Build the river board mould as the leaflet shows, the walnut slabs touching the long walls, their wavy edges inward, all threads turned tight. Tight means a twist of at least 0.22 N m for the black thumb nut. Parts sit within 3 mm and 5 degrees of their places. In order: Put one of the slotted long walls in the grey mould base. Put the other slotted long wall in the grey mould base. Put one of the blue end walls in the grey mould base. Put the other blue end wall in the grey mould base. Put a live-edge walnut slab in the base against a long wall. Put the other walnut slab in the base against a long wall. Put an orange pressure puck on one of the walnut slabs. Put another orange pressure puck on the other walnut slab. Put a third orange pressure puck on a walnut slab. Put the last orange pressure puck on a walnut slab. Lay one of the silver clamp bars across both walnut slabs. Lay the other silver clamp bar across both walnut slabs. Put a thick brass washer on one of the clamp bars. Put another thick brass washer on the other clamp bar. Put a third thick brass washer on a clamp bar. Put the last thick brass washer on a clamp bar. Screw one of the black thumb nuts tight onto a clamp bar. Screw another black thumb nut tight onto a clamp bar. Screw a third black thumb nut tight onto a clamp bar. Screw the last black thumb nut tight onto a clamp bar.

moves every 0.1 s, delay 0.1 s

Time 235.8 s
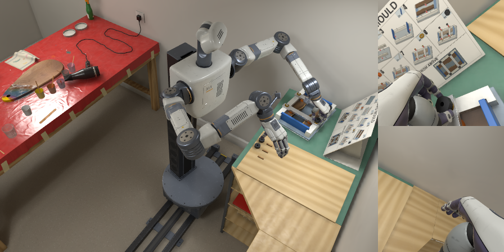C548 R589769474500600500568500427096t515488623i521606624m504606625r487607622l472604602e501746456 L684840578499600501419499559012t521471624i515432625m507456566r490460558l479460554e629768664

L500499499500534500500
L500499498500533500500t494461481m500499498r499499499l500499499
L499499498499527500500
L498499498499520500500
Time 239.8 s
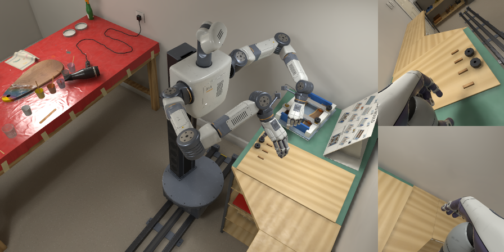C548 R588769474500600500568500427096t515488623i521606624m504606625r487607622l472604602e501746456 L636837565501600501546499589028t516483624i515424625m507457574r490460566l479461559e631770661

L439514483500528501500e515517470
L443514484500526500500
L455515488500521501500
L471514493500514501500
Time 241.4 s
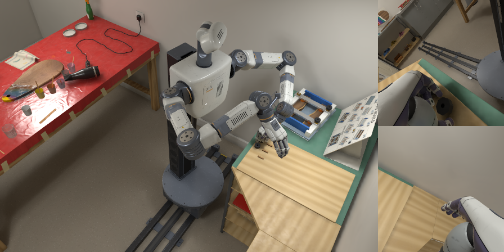C548 R589769474500600500568500427096t515488623i521606624m504606625r487607622l472604602e501746456 L603857554500600500584500554028t516483624i515424625m507457574r490460566l479461559e638785642

hold
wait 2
L500499499
hold
hold
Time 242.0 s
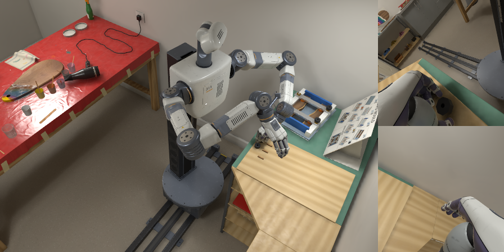C548 R589769474500600500568500427096t515488623i521606624m504606625r487607622l472604602e501746456 L603856554500600499584500554028t516483624i515424625m507457574r490460566l479461559e638785642

hold
Lt499496500i500504500
hold
Lt500496500i501504500
Lt500497500i500504500
Lt500497500
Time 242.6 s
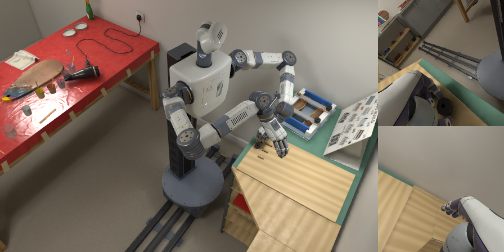C548 R589769474500600500568500427096t515488623i521606624m504606625r487607622l472604602e501746456 L603856554500600499584500554022t515479624i515427625m507457574r490460566l479461559e638785642

Lt500497500i500503500
Lt500497500i500504500
Lt500497500
Lt500497500i500501500
Li500502500r500500499
Lt500494499i501507499m500500497r500500497l500500498
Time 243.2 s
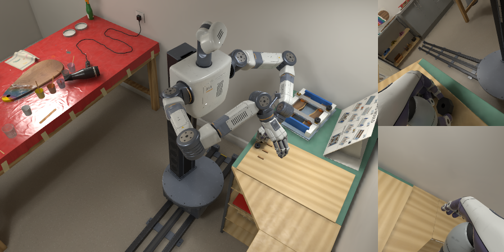C548 R588769474500600500568500427096t515488623i521606624m504606625r487607622l472604602e501746456 L603856554500600499584500554016t515475624i515431625m507457574r490460566l479461559e638785642

Lt501492498i502510498
L501496500m500500497r500500497l501500497
L501487501500499500500t501490498i501510498m500500497r500500497
L505475506500495500500m500500497r500500497l501499498
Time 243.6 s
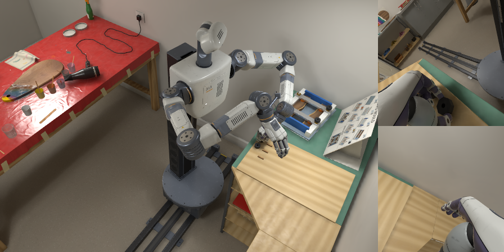C548 R589769474500600500568500427096t515488623i521606624m504606625r487607622l472604602e501746456 L603855554500600499584500554015t515475624i516433625m507457571r490460563l479461557e638785642

L512463516500488500500m500500497r500500497l500500498
L521459525500480500500m500500497r500500497l500500498
L527469534500473500500
L532481539500469500500m500500497r500499498l500499498
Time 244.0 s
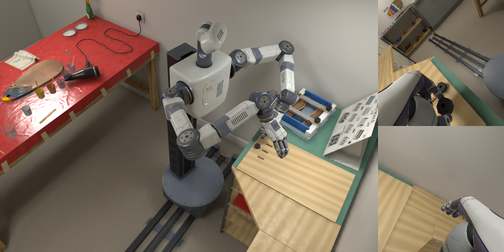C548 R589769474500600500568500427096t515488623i521606624m504606625r487607622l472604602e501746456 L609841562500600499571500570015t515474624i515433625m507457567r490460559l479460554e635776653

L534489541500467500500
L534493541500466501500
L533494540500467501500m500499498r500499498l500499498e462469534
L533494540501468500500
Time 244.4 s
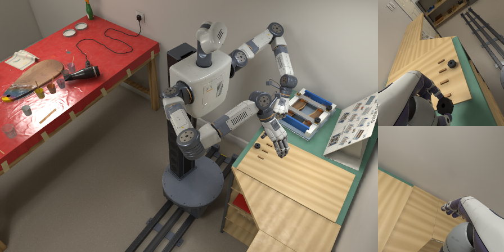C548 R589769474500600500568500427096t515488623i521606624m504606625r487607622l472604602e501746456 L623836579500600499531501595015t515474624i515433625m507457564r490460558l479459552e620760673

L533494540500468500500
L533494540500467500500m500499499r499498499
L534494540500467500500
L533494540501467500500
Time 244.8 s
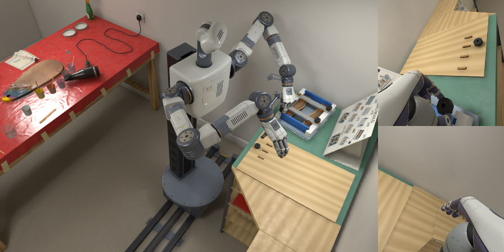C548 R588769474500600500568500427096t515488623i521606624m504606625r487607622l472604602e501746456 L637834595500600499484501599015t515474624i515433625m507455562r490458556l478458551e605748684

L534494541501467499500
L534493541500467499500e481480503
L534493541500467500500e484486503
L534494541500467500500e486494504
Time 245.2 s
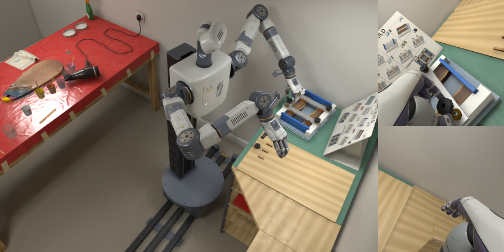C548 R588769474500600500568500427096t515488623i521606624m504606625r487607622l472604602e501746456 L651831612500600499441501581016t515474624i515433625m507455562r490457556l478458551e596739686

L534494541501467500500e488502506
L533496540500467500500
L531501538500469500500
L528508533500472500500
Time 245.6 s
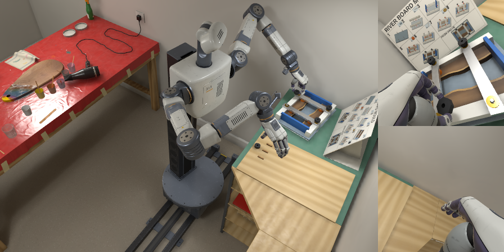C548 R588769474500600500568500427096t515488623i521606624m504606625r487607622l472604602e501746456 L664829629500600499411500545016t515474624i515433625m507455562r490457556l478458551e591738688

L519514521501481500500
L510516511501490500500
L504510504
L501503501500499499500
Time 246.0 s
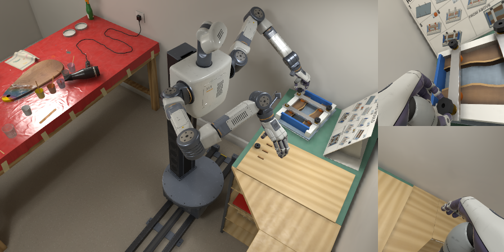C548 R589769474500600500568500427096t515488623i521606624m504606625r487607622l472604602e501746455 L671834637500600500403500523016t515474624i515433625m507455562r490457556l478458551e592744689

hold
hold
hold
L502504500
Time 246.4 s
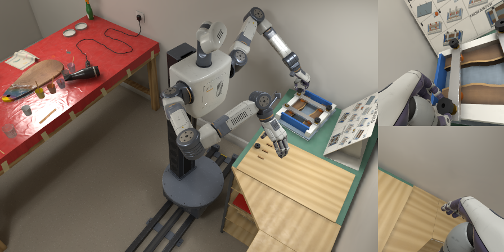C548 R588769474500600500568500427096t515488623i521606624m504606625r487607622l472604602e501746456 L671835637501600500403501523016t515474624i515433625m507455562r490457556l478458551e592745689

L502507500500500501500
L502508500
L500507501
L500504500
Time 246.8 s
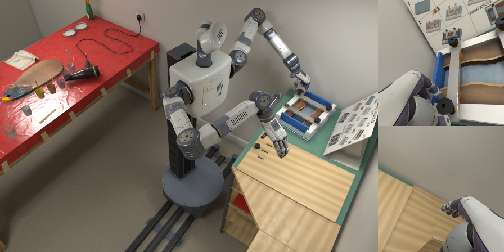C548 R589769474500600500568500427096t515488623i521606624m504606625r487607622l472604602e501746456 L672837637500600500403500523016t515475624i515433625m507455562r490457556l478458551e594746689

L500502500
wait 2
Lt500495499i501505499
L500501500t500499500i500500501
L501501499t500502500i500498500
L499502497t500504500i500496500
L490502492t500508500i500491499m500501503r500501502l500501501
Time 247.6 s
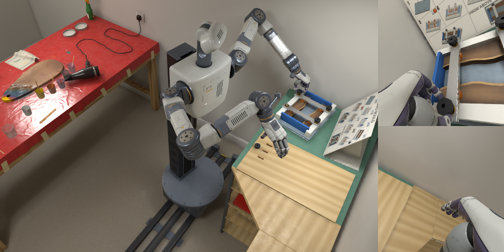C548 R588769474500600500568500427096t515488623i521606624m504606625r487607622l472604602e501746456 L672837637500600500403500523018t515476624i515432626m507455562r490457556l478458551e594746689

L480501487i500493500m500501506r500503503l501503503
L474499492t500503500m500500507r500502506l501502505
L475499502m500500506r500501504
L481500511m499500505l500500502e481497506
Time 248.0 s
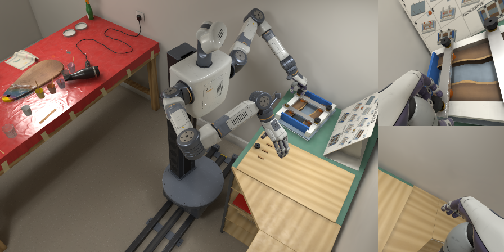C548 R589769474500600500568500427096t515488623i521606624m504606625r487607622l472604602e501746456 L666838634500600500403500523029t515483624i515422626m507456568r490460559l479461554e592747690

L489500516m499501504r500500502l500500502
L499500520i499505499r500500502
L508501523r500500502
L517502521m500500501r500500502l501500502
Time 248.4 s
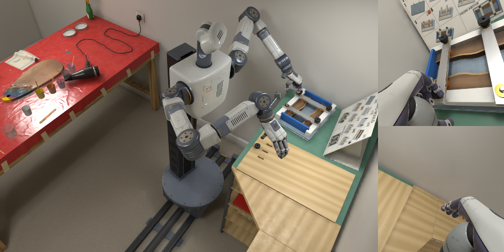C548 R588769473500600500568500427096t515488623i521606624m504606625r487607622l472604602e500746455 L660838637500600499403500524026t515483624i518428625m506456573r490460563l478461557e586745692

L523503516i496491501r500500502
L524503504i496486502r500500502l500500502
L521503493i497484502l500500501
L511501484i499489500
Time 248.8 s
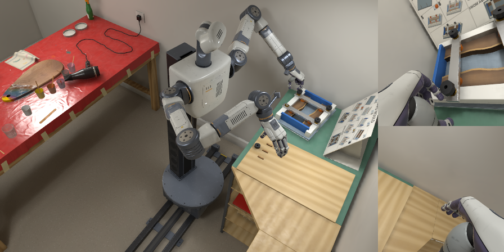C548 R588768474500600500568500427096t515488623i521606624m504606625r487607622l472604602e501746456 L667838644500600500403500523025t515482624i514429625m506456574r490460565l479461559e589742690

L501499483i501499500
L491498483i502503500
L486499486i501505500
L482501490
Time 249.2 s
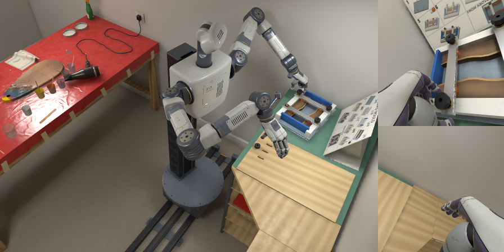C548 R588769474500600500568500427096t515488623i521606624m504606625r487607622l472604602e501746456 L668838637500600500403500523030t515483624i514418625m506456574r490460566l479461560e592745690

L480501497i501509500
L481500506i501511500
L487500515i501512499
L498501521i500509499
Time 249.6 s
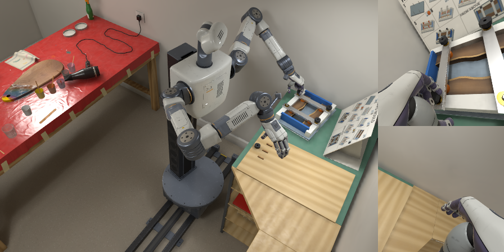C548 R589769473500600500568500427096t515488623i521606624m504606625r487607622l472604602e501746456 L662838635500600500403500523029t515483624i516420626m506456574r490460566l479461560e588745691

L508501523i499504499
L517502519i498498500
L522502513i498493501
L522502503i497488502e513502496
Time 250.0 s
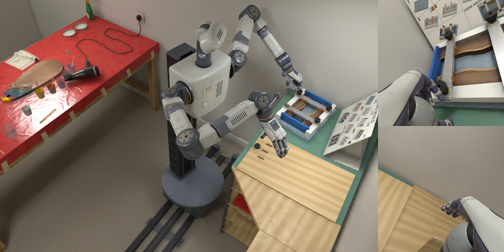C548 R588769474500600500568500427096t515488623i521606624m504606625r487607622l472604602e501746455 L662838642500600500403500523021t515483624i517437623m506456574r490460566l479461560e587742691

L519502493i498485502
L512502485i498486502
L503500481i500490501
L493499481
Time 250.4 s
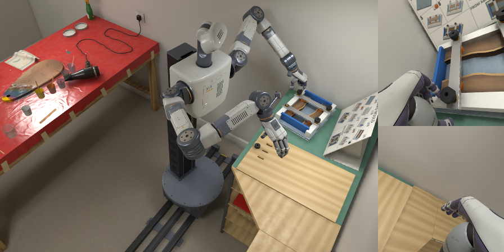C548 R589769474500600500568500427096t515488623i521606624m504606625r487607622l472604602e501746456 L669839641500600500403500523028t515482624i514423625m506456574r490460566l479461560e592743689

L485499485i501502500
L481500491i501505500
L481501498i501508499
L483501507i501510499
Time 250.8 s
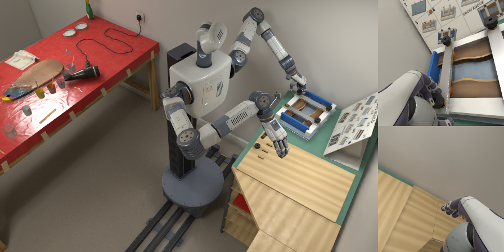C548 R589769474500600500568500427096t515488623i521606624m504606625r487607622l472604602e501746456 L665838635500600500403500523032t515483624i515416626m506456574r490460566l479461560e591745690

L488500515i500511499
L498500521i499509499
L508501523
L517502520
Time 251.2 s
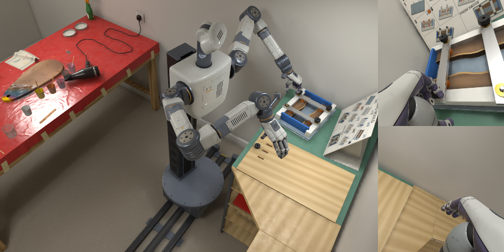C548 R588769473500600500568500427096t515488623i521606624m504606625r487607622l472604602e501746456 L660838638500600500403500524025t515483624i517430625m506456574r490460566l479461560e587743691

L522502514i497493501
L523503503i497488502
L520502493i497485503
L511501486i499486502
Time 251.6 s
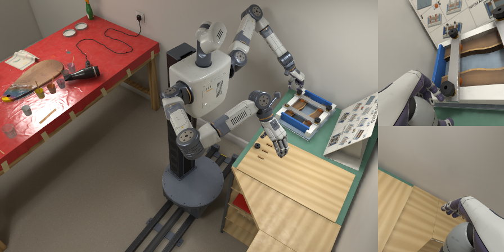C548 R588769474500600500568500427096t515488623i521606624m504606625r487607622l472604602e501746456 L667838644500600500403500523023t515482624i515433624m506456574r490460566l479461560e590741689

L502500482i500491501
L492500483i501499500
L486500485i501503500
L482500491i501505499
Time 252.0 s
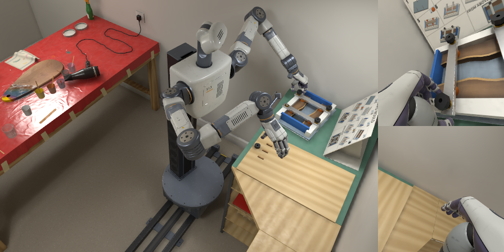C548 R589769474500600500568500427096t515488623i521606624m504606625r487607622l472604602e501746456 L668839637500600500403500523030t515483624i514419626m506456574r490460566l479461560e593744689

L480500497i501509499
L482500507i501510499e485499505
L488500515i500511499
L498500521
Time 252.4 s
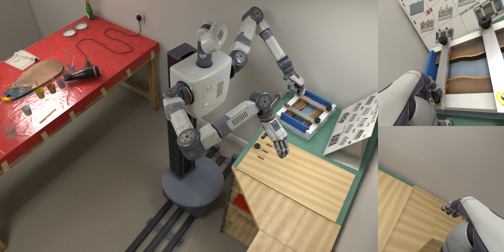C548 R589769474500600500568500427096t515488623i521606624m504606625r487607622l472604602e501746456 L661839635500600500403500523029t515483624i516421625m506456574r490460566l479461560e589744691

L508501523i499504500
L517502519i498498501
L522502513i497493501
L522502503i497487502
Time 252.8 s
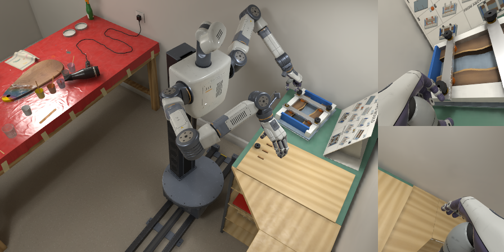C548 R588769474500600500568500427096t515488623i521606624m504606625r487607622l472604602e501746455 L662838642500600500403500523021t515483624i517437623m506456574r490460566l479461560e588741690

L520502494i497484502
L512502486i499485501
L504500482i500490500
L499499489i501498500
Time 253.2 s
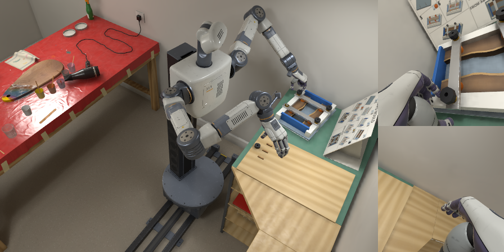C548 R589769474500600500568500427096t515488623i521606624m504606625r487607622l472604602e501746456 L669839641500600500403500523028t515482624i514422625m506456574r490460566l479461560e593742688

L499499496i501503500
Li501505500
hold
Li500505500
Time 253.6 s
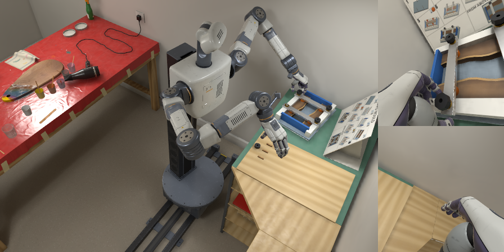C548 R588769474500600500568500427096t515488623i521606624m504606625r487607622l472604602e501746456 L669839638500600500403500523029t515483624i515420625m506456574r490460566l479461560e594743688

hold
Li500504500
L499501501i500505500
L499501501
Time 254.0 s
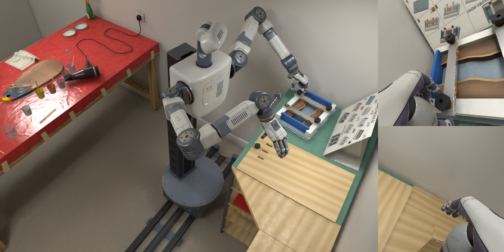C548 R588769474500600500568500427096t515488623i521606624m504606625r487607622l472604602e501746456 L669839638500600500403500523029t515483624i515421626m506456574r490460566l479461560e594743688

Li501506500
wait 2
L491501492500490501500i500506499
L484501484500481501500i500507499
L480500483500477500500
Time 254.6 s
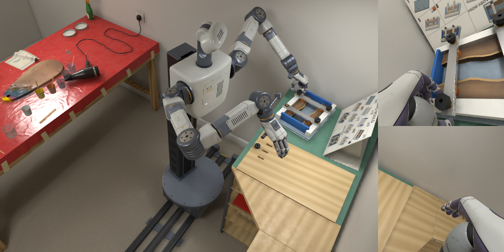C548 R589769474500600500568500427096t515488623i521606624m504606625r487607622l472604602e501746456 L669839637500600500402500518029t515483624i515420626m506456574r490460566l479461560e594745689

L479500490501476500500i501513499
L483500500501476500500i500514499
L490500509501476500500i500509499
L499500515500476500500i499503499
